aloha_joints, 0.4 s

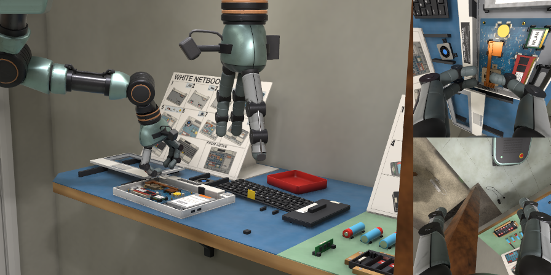R joints -32 121 128 -88 47 136, 365 -368 303, 0 0 -100, 0 100 0, 126, tips 0 -75 146, 12 74 147, -12 74 147. L joints -20 25 104 11 -68 41, 372 396 58, 27 18 -95, -80 -50 -32, 19, tips 0 21 130, 12 -15 130, -12 -15 130. Torso joints 941. Base. Camera 150 -1132 467, 21 96 -20, 98 -21 0
[-0.351, 0.441, 1.811, 0.192, -1.188, 0.722, 0.15, 0.000, 0.021, 0.130, 0.012, -0.015, 0.130, -0.012, -0.015, 0.130, -0.558, 2.109, 2.230, -1.543, 0.817, 2.375, 1.00, 0.000, -0.075, 0.146, 0.012, 0.074, 0.147, -0.012, 0.074, 0.147, 0.941, 0.000, 0.000, 0.000]

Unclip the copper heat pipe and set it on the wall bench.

[-0.310, 0.372, 1.716, 0.164, -1.145, 0.665, 0.10, 0.000, 0.016, 0.129, 0.012, -0.014, 0.131, -0.012, -0.014, 0.130, -0.556, 2.104, 2.232, -1.545, 0.820, 2.375, 1.00, 0.000, -0.075, 0.146, 0.012, 0.074, 0.147, -0.012, 0.074, 0.147, 0.941, 0.000, 0.000, 0.000]
